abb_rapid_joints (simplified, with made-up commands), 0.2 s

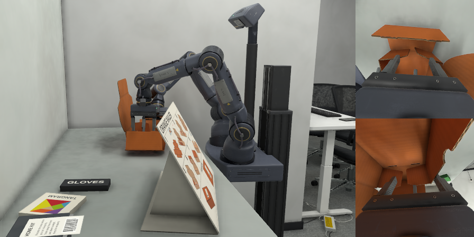R joints -14 35 19 100 8 34 -62, 440 102 80, 6 64 -77, -100 10 0, 100. L joints -14 28 2 86 -22 71 -72, 494 149 93, 2 0 -100, 99 -11 2, 79. Torso joints 369. Base. Camera 453 1565 422, -8 -98 -19, -100 8 1
T_ROB_R: MoveAbsJ [-13.9,34.9,19.5,99.7,7.9,34.2,-62.1], v10, fine, tool0;
T_ROB_R: g_MoveTo 100.3;
T_ROB_L: MoveAbsJ [-13.6,28.3,2.3,86.4,-21.8,71.0,-72.4], v10, fine, tool0;
T_ROB_L: g_MoveTo 79.4;
Set_torso [369.3];
Set_base [0.0,0.0,0.0];

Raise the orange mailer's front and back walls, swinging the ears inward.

T_ROB_R: MoveAbsJ [-14.4,31.9,18.8,100.0,8.4,36.4,-59.4], v80, fine, tool0;
T_ROB_R: g_MoveTo 60.3;
T_ROB_L: MoveAbsJ [-13.3,28.8,2.3,87.2,-21.7,70.4,-72.4], v30, fine, tool0;
T_ROB_L: g_MoveTo 80.3;
Set_base [-0.1,0.0,0.0];
